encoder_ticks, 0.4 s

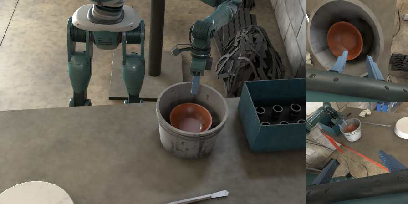R joints 81 60 -20 141 -71 85 37, 291 -132 437, 48 65 -59, 79 -62 -4, 110. L joints 68 62 -56 95 -105 91 -73, 521 367 195, 27 -3 -96, -95 18 -27, 48. Torso joints 445. Camera 1615 193 1257, -69 2 -72, -1 100 4
2969,2726,1824,3658,1244,3015,2469,110,2817,2757,1416,3134,855,3080,1219,48,445

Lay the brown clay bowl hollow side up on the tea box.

2969,2725,1823,3657,1243,3015,2469,110,2862,2807,1457,3247,886,3138,1279,48,445
